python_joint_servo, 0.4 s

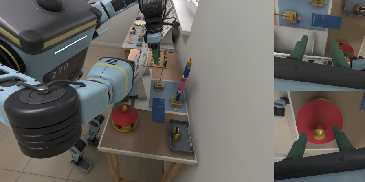R joints 125 15 -106 113 -89 74 160, 388 -11 123, 0 1 -100, 89 45 0, 60. L joints 151 42 -108 119 101 -82 81, 463 181 297, 23 4 -97, 14 -99 -1, 51. Torso joints 399. Base. Camera 571 -389 614, -24 69 -68, 93 37 5
right.servo_j([2.182, 0.258, -1.856, 1.970, -1.549, 1.285, 2.795])
right.gripper.move(0.060)
left.servo_j([2.638, 0.738, -1.881, 2.074, 1.764, -1.429, 1.416])
left.gripper.move(0.051)
torso.move(0.399)
base.move(0.000, 0.000, 0.000)

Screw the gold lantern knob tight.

right.servo_j([2.312, 0.279, -1.756, 2.022, -1.392, 1.359, 2.805])
left.servo_j([2.641, 0.738, -1.880, 2.074, 1.766, -1.431, 1.415])
torso.move(0.398)
